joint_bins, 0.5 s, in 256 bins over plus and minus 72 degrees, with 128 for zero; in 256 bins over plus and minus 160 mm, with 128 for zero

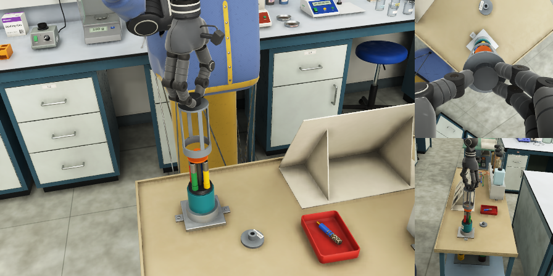R joints 144 28 -129 104 -71 41 -154, 731 -186 1177, 2 -1 -100, 65 -76 2, 26, tips 0 -25 175, 15 24 177, -15 23 178. Torso joints 590. Camera 1528 -311 1584, -82 16 -55, 22 97 -6

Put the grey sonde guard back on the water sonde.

125 129 128 131 130 123 131 19 128 128 128 128 128 128 128 128 128 128
